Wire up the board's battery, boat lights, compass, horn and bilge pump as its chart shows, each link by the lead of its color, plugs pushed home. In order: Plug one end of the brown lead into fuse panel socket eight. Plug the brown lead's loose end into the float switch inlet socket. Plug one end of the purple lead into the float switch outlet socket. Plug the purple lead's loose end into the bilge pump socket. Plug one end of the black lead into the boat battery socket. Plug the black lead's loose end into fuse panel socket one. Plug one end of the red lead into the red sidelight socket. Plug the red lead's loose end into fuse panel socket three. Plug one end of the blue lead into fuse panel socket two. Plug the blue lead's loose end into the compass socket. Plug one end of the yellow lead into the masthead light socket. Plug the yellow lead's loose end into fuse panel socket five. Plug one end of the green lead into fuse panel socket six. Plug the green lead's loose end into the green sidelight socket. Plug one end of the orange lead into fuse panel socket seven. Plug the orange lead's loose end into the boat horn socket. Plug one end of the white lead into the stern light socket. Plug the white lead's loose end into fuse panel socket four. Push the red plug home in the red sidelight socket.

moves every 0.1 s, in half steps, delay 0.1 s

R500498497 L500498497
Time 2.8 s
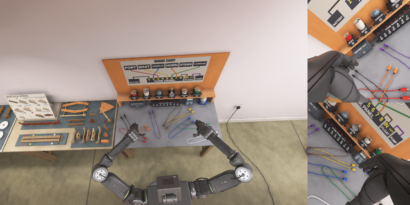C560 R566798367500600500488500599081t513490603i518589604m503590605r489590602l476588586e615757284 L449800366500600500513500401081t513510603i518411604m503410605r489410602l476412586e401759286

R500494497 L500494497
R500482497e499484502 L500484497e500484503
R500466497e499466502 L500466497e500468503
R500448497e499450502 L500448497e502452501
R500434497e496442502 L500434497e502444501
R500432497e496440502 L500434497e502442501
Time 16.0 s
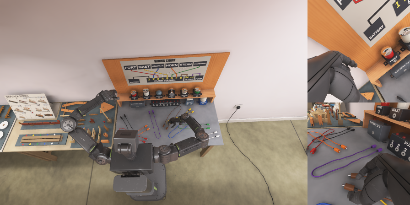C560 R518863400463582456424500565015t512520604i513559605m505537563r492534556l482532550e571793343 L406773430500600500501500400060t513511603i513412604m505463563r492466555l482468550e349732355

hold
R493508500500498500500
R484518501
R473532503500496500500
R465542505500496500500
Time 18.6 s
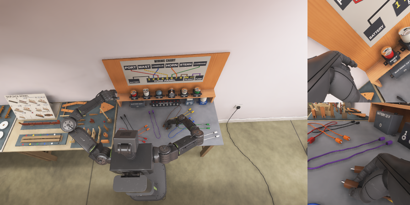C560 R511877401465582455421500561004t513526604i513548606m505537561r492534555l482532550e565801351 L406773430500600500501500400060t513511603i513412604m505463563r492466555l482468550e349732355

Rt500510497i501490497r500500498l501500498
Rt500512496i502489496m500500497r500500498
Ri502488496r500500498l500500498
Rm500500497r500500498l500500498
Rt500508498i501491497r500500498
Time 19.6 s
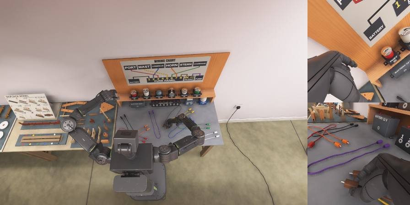C560 R512871402463581455422500563003t513527604i514549606m505537554r492534549l482534544e567799350 L406773430500600500501500400060t513511603i513412604m505463563r492466555l482468550e349732355

R510354510488538514500t501513496i501486495
R510342510487542515500t501515495i502484494l500501499
R511338508486544517500t502517494i503482493r499501499
R511336508486544520500t503519493i504481491
R513336509487544522500t503521492i504479490
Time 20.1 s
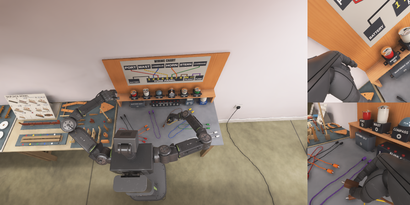C560 R514842405446574461441500581003t513527604i513548606m505538553r491535547l482535543e574788339 L406773430500600500501500400060t513511603i513412604m505463563r492466555l482468550e349732355

R512336511490544525500t503522491i504478490
R514336512492542526500i504479490
R514336512492542529500
R514336512492540529500
R514336512492540529500
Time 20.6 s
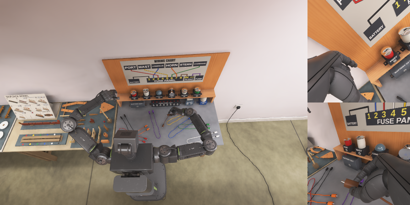C560 R516810408425562475467498594003t513528604i514548606m505538553r491536547l482535543e578779327 L406773430500600500501500400060t513511603i513412604m505463563r492466555l482468550e349732355

R514336512492540529500
R512336511492540529500
R510334510493538527500
R509334509496534527500
R507334505498528523500
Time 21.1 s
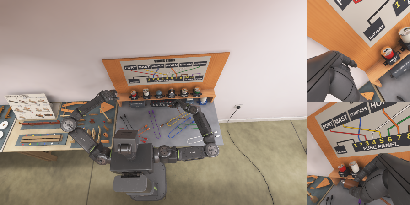C560 R518778411412546495494499600003t513528604i514548606m505538553r491536547l482535543e578775320 L406773430500600500501500400060t513511603i513412604m505463563r492466555l482468550e349732355

R505336503501524523500
R503334502502520521500
R502334501502520521500e493486549
R502334501503518520500e490478556 Le502496501
R500334500503518520500e485466563
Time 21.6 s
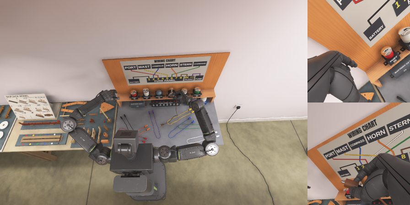C560 R520745413406533509509500600003t513528604i514548606m505538553r491536547l482535543e578773324 L406773430500600500501500400060t513511603i513412604m505463563r492466555l482468550e349732355

R501334498503518520500
R501342498502518518500
R500354497503518517500
R498378499502514514500
R498404499502512511500
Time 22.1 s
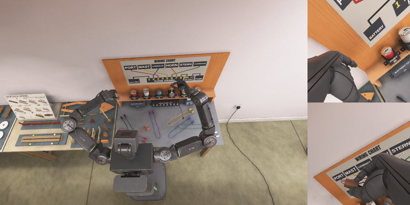C560 R520714414405522520521500598003t513528604i514548606m505538553r491536547l482535543e574766337 L406773430500600500501500400060t513511603i513412604m505463563r492466555l482468550e349732355

R498434499501508508500
R500460497
R498482496
Rt503515495i503484494
Rt502510497i501490496
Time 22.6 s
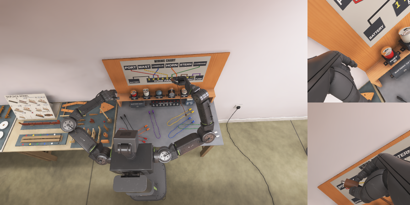C560 R521703414405518525525500597003t513528604i514548606m505538553r491536547l482535543e571760343 L406773430500600500501500400060t513511603i513412604m505463563r492466555l482468550e349732355

R497498498502500501500i500489496
hold
Rt503510497
hold
hold
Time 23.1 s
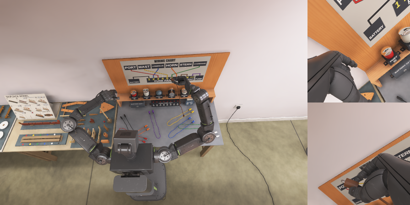C560 R520703414405517525525500597004t514527604i514549606m505538553r491536547l482535543e571760343 L406773430500600500501500400060t513511603i513412604m505463563r492466555l482468550e349732355

hold
hold
hold
Rt500510497
hold
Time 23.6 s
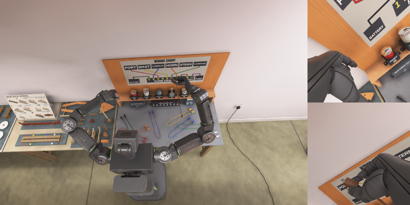C560 R520703414405517525525500597004t515527604i514549606m505538553r491536547l482535543e571760343 L406773430500600500501500400060t513511603i513412604m505463563r492466555l482468550e349732355

hold
hold
hold
hold
hold
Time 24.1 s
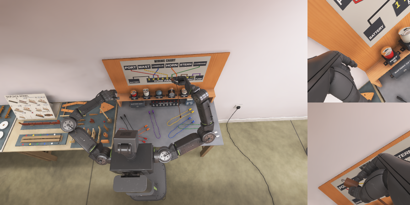C560 R520703414405517525525500597004t514527604i514549606m505538553r491536547l482535543e571760343 L406773430500600500501500400060t513511603i513412604m505463563r492466555l482468550e349732355

hold
hold
hold
hold
hold
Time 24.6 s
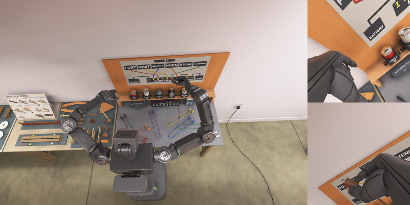C560 R520703414405517525525500597004t514527604i514549606m505538553r491536547l482535543e571760343 L406773430500600500501500400060t513511603i513412604m505463563r492466555l482468550e349732355

hold
hold
hold
hold
hold
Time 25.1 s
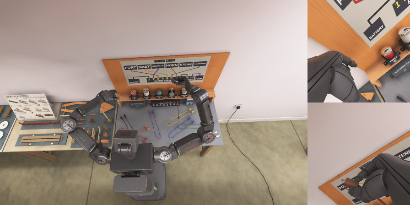C560 R520703414405517525525500597004t514527604i514549606m505538553r491536547l482535543e571760343 L406773430500600500501500400060t513511603i513412604m505463563r492466555l482468550e349732355

Rt499510497
hold
hold
hold
hold
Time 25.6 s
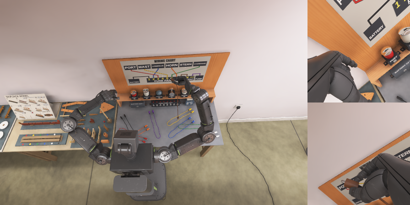C560 R520703414405517525525500597004t513527604i514549606m505538553r491536547l482535543e571760343 L406773430500600500501500400060t513511603i513412604m505463563r492466555l482468550e349732355

hold
hold
hold
hold
hold
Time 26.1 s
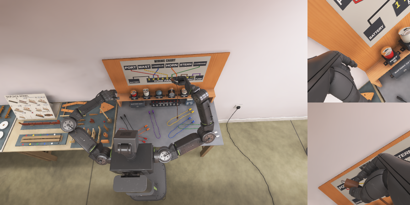C560 R520703414405517525525500597004t513527604i514549606m505538553r491536547l482535543e571760343 L406773430500600500501500400060t513511603i513412604m505463563r492466555l482468550e349732355

hold
hold
hold
Rt502510497
hold
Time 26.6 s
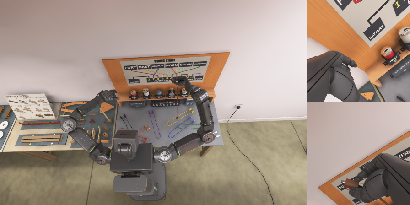C560 R520703414405517525525500597004t513527604i514549606m505538553r491536547l482535543e571760343 L406773430500600500501500400060t513511603i513412604m505463563r492466555l482468550e349732355

hold
hold
hold
hold
hold
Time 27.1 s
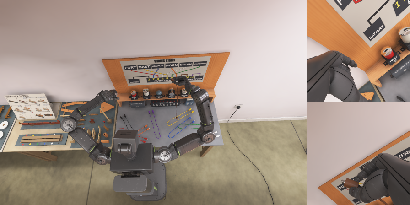C560 R520703414405517525525500597004t513527604i514549606m505538553r491536547l482535543e571760343 L406773430500600500501500400060t513511603i513412604m505463563r492466555l482468550e349732355

hold
hold
hold
hold
hold
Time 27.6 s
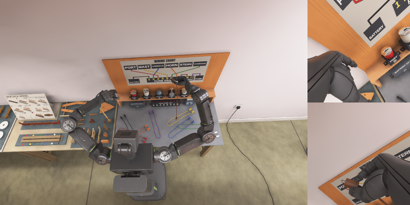C560 R520703414405517525525500597004t513527604i514549606m505538553r491536547l482535543e571760343 L406773430500600500501500400060t513511603i513412604m505463563r492466555l482468550e349732355

hold
hold
hold
hold
hold
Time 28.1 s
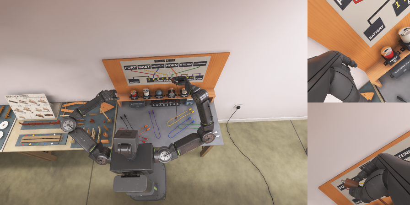C560 R520703414405517525525500597004t513527604i514549606m505538553r491536547l482535543e571760343 L406773430500600500501500400060t513511603i513412604m505463563r492466555l482468550e349732355

hold
hold
hold
hold
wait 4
R491500499500498497500
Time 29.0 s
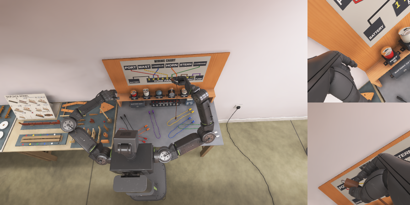C560 R520703414405517525525500597004t513527604i514549606m505538553r491536547l482535543e571760343 L406773430500600500501500400060t513511603i513412604m505463563r492466555l482468550e349732355

R481502499500496497500
R467506501499492494500
R454510502500490493500
R441518504500486490500
R429526506499482487500
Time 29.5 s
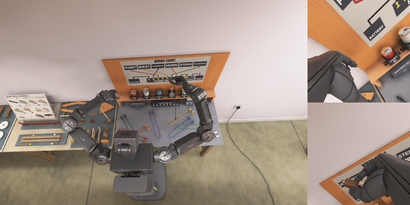C560 R516705415404520521521500598004t513527604i514549606m505538553r491536547l482535543e571760345 L406773430500600500501500400060t513511603i513412604m505463563r492466555l482468550e349732355

R418536508498478486500
R411548511499476484500e484496530
R413562509499478484500e488504524
R421574508498480486500e492516521
R435590505498484489500t502512496i502487495e501526508
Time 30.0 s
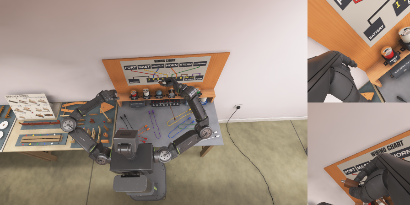C560 R500714417405529507507499600004t513527604i514549606m505538553r491536547l482535543e568760350 L406773430500600500501500400060t513511603i513412604m505463563r492466555l482468550e349732355

R452600503499486492500t502510497i502489496
R483606493500490493500
R518604481499494494500t501513496i501487495
R550610471499498494500t502515495i502485494
R568618462499500494500t502517494i503483493
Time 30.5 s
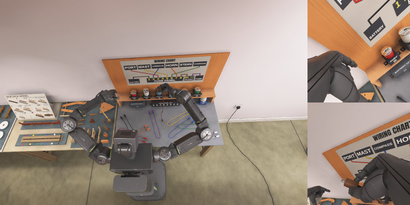C560 R495734417406534500500500600004t514527604i513549606m505538553r491536547l482535543e570767348 L406773430500600500501500400060t513511603i513412604m505463563r492466555l482468550e349732355

R578628459500500493500t502519493i504481492
R582634457t502521492i502478490
R582636457500498493500t503522491i503477489
R582638457500498493500i504478490
R583638456500500493500
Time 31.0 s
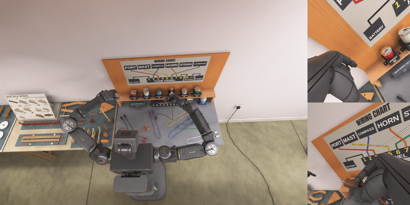C560 R510760409407537500500500600003t514528604i513548606m505538553r491536547l482535543e578774324 L406773429500600500501500400060t513511603i513412604m505463563r492466555l482468550e349732355

R583638458499500492500e501498405
R583640463499504492500
R577642474498510489500
R566648493497522483500
R555650512496534478500
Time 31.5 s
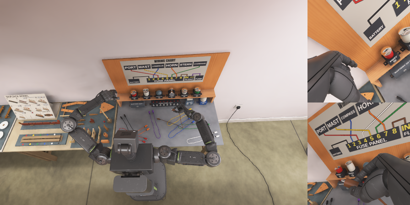C560 R526788403409542502503500600003t514528604i514549606m505538553r491536547l482535543e578773305 L406773429500600500501500400060t513511603i513412604m505463563r492466555l482468550e349732355

R540650533492546473500
R531642546490554469500
R518610544493548475500
R509574533495536482500
R503546524497526490500
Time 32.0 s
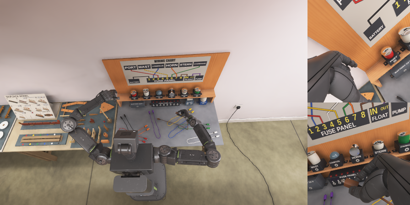C560 R535816410422557525533503594003t514528604i514549606m505538553r491536547l482535543e578771306 L406773430500600500501500400060t513511603i513412604m505463563r492466555l482468550e349732355

R500536517496520495500
R500532514495518497500
R501530516495516497500t501515495i502484493
R505530518496518495500t501509497i501489496
R505532521496520495500
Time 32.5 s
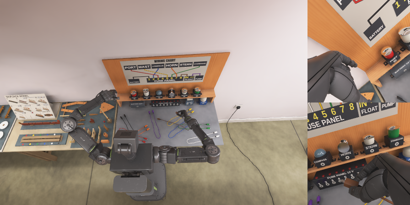C560 R535824414428561533545505589003t514528604i514549606m505538553r491536547l482535543e578769312 L406773430500600500501500400060t513511603i513412604m505463563r492466555l482468550e349732355

R506554533488536496500
R509578550477556501500t501511497i502488496
R512594562468574507500t501513496i503486495
R513598568465582512500t501516495i503484494
R513598568461584514500t501518493i503482492
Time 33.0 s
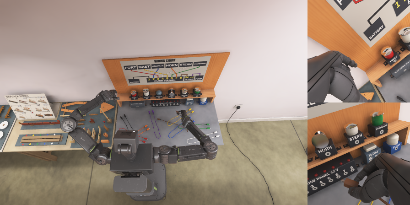C560 R538837423439565545569517570004t514527604i515549606m505538553r491536547l482535543e578779321 L406773429500600500501500400060t513511603i513412604m505463563r492466555l482468550e349732355

R512598567460584516500t502520492i502479490
R509602570458584517500t502522491i503478489
R507608576458582517500
R504606581465566515500
R501598582476546510500
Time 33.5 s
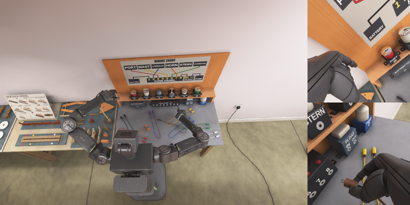C560 R541858438459573555591539517003t514528604i515548606m505538553r491536547l482535543e571793343 L406773429500600500501500400060t513511603i513412604m505463563r492466555l482468550e349732355

R497576574
R496552561
R497528542
R498512523498502499500
hold
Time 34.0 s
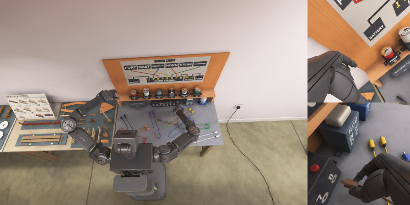C560 R542871452464576555591542500003t513528604i515548606m505538553r491536547l482535543e559804359 L406773430500600500501500400060t513511603i513412604m505463563r492466555l482468550e349732355

R499500502t503517494i501483493
Rt503510497i500489496
Ri501490497
hold
Rt501510497
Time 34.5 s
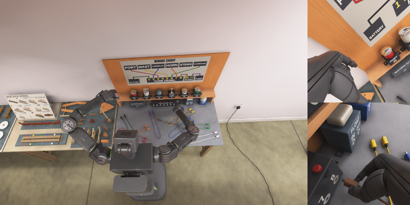C560 R542871452465576554591542499004t515527604i513549606m505538553r491536547l482535543e557804360 L406773430500600500501500400060t513511603i513412604m505463563r492466555l482468550e349732355

hold
R498502503503494500500t499508498i501490497
R497506510504488501500t499507498i501491497
R497506515504488501500i501492497m500500501l500500501
R498504513504492501500t500507498r500500501
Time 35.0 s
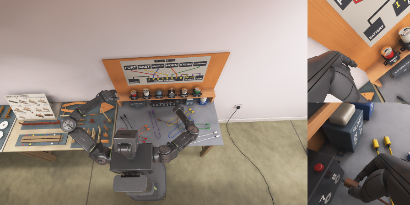C560 R541872453463576554591542503004t514527604i513549606m505538553r491536547l482535543e557804360 L406773430500600500501500400060t513511603i513412604m505463563r492466555l482468550e349732355

R498500513i501493498m500499502l501499501
R499498512r500500501l501499501
R499496509t500506498i501493498r500500501
Rm500500501l500500501
hold
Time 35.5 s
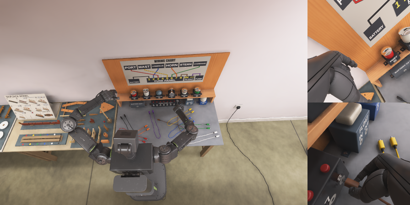C560 R541872456462575554590542506004t514527604i513549606m505537555r491536549l482534544e556805362 L406773429500600500501500400060t513511603i513412604m505463563r492466555l482468550e349732355

Rt500508498i501491497
Rt501509498i502490497
R497498500t501510497i502489496m500501499r500500499l500500499
Rt501512496i502486495
R494498501t502521492i504478490m500500499
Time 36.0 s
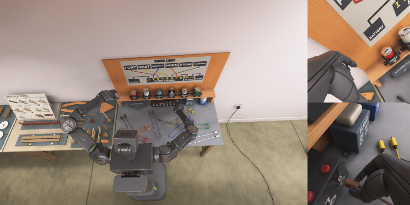C560 R541872456462575554590542506004t513527604i513549606m506538555r491536549l481534544e556805362 L406773430500600500501500400060t513511603i513412604m505463563r492466555l482468550e349732355

R490496503t503529486i506470483
R487494505t504529486m500500499r500501499
R485492511
R486492512l500501499
R491494513i507469483m500500499
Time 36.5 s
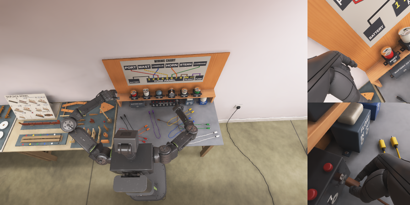C560 R540872457462575554591542505002t514529604i513549606m506538554r491536548l481534544e555805362 L406772429500600500501500400060t513511603i513412604m505463563r492466555l482468550e349732355

R495496514
R501500516
R501500516
R497498515
hold
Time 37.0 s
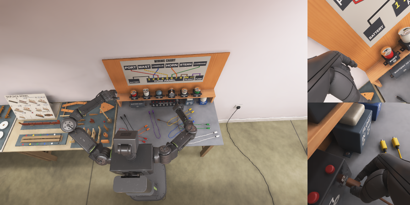C560 R541872458462575554591542505002t512530603i513550606m506538553r491536547l481535543e554806363 L406772429500600500501500400060t513511603i513412604m505463563r492466555l482468550e349732355

R490496510
hold
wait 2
R495496504t504523490i506472486
R497498500t501510497i502487496
R498498499t500499500i500501500
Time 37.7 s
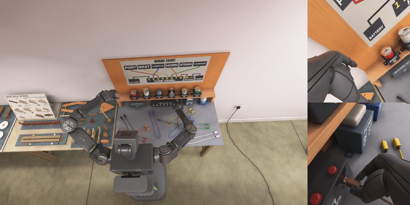C560 R541872458462575554591542505002t512530603i513550606m506538553r491536547l481535543e553806364 L406772429500600500501500400060t513511603i513412604m505463563r492466555l482468550e349732355

R498496499t500499500i500501500
R504486491t500498500i500501500
R508472479500498500500t500498500i500501500
R508458454501492498500t500496500i499503499m500500501
R496448433502484494500t501495500i500506498m500500502r500500501l500500502e556462452
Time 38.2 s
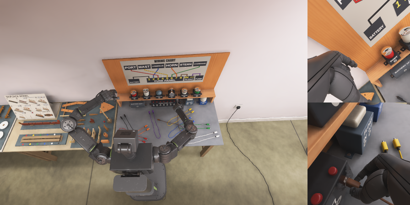C560 R541870458461575554590542506006t512527604i513554607m506538553r491536547l481535543e555805363 L406773430500600500501500400060t513511603i513412604m505463563r492466555l482468550e349732355

R462450419505464486500t501496501i500504499m500499506r500497503l500499503
R425454415505444479500i500502500m500499503r500498506l501498505
R396466415508430474500i500499500m500498504r500499504l501499503
R381472416511422474500m500499503r500500503
R376480415514420473500r500500502l500500501
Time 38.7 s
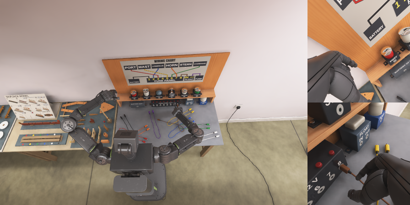C560 R533861444457577546590533530012t513522605i512558606m506536557r491534552l482534547e565799353 L406773429500600500501500400060t513511603i513412604m505463563r492466555l482468550e349732355

R374486416517418475500m500500502
R374492416521418478500m500500502r500500502l500500501e510498483
R375500417523418482500l500500501
R383506422523424485500
R398512430519432487500m500501501
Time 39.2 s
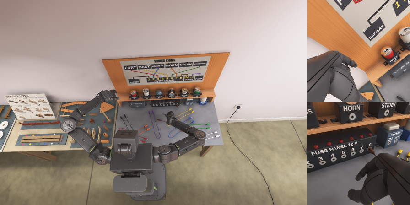C560 R509859428450581530565512575011t513522605i513557605m506535561r491534555l481534549e568798348 L406773429500600500501500400060t513511603i513412604m505463563r492466555l482468550e349732355

R423522446516448492500
R448528463511466495500
R472524478
R486514488503492500500
R495506494500496500500
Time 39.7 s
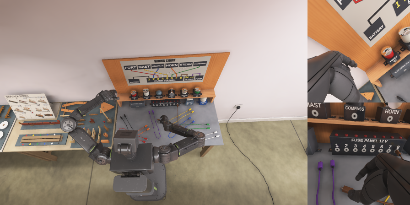C560 R494863418447582521537500593012t513522605i513557605m506536562r491534555l481534549e567802347 L406773430500600500501500400060t513511603i513412604m505463563r492466555l482468550e349732355

hold
hold
hold
R498506506t500498500i500502500
R496516512
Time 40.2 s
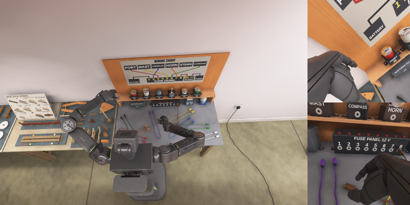C560 R493864417446582520536500593012t513522605i513557605m506536562r491534555l481534549e567802347 L406773430500600500501500400060t513511603i513412604m505463563r492466555l482468550e349732355

R494528523t500498500i500501500
R492540529
R492550526500502500500
R493556520
R496548509e479526512
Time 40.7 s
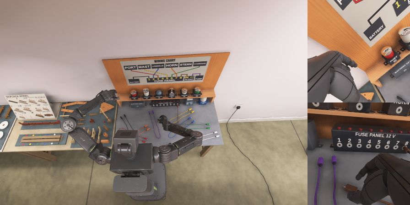C560 R492871422446582520536501593015t513520605i513558605m506536562r491534555l481534549e564806350 L406773430500600500501500400060t513511603i513412604m505463563r492466555l482468550e349732355

R498536503e486516510
R500520500
hold
hold
R500500497
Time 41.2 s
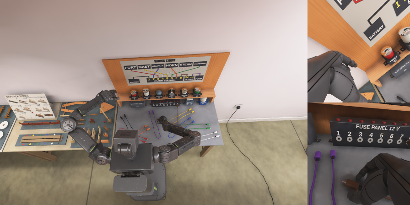C560 R492877423446582521536500593015t513520605i513558605m506536562r491534555l481534549e561809351 L406773430500600500501500400060t513511603i513412604m505463563r492466555l482468550e349732355

R500500497
hold
Rt500504500i500498500l501499501
Rt500506500i500495500
hold
Rt500505500i500495500
Rt500505500i501495500
Rt500505500i501495500
